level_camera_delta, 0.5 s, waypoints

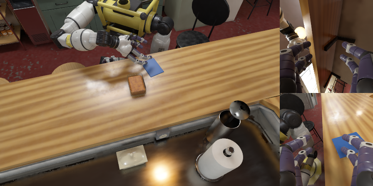R 33 1021 1046, 81 55 21, 20 8 -98, 125, tips 29 -76 235, 29 75 235, -29 77 235, -29 -75 235. L -218 1231 1035, 40 -49 -78, 12 87 -48, 124, tips 30 75 235, 29 -75 235, -29 -75 235, -29 74 234. Camera 2152, 0 83 55, 100 0 0

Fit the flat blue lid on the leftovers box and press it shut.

R498504500502500503501i500500500m500498500r500500500 L500499500499500500501t500500500i500500500m500500500r500501500
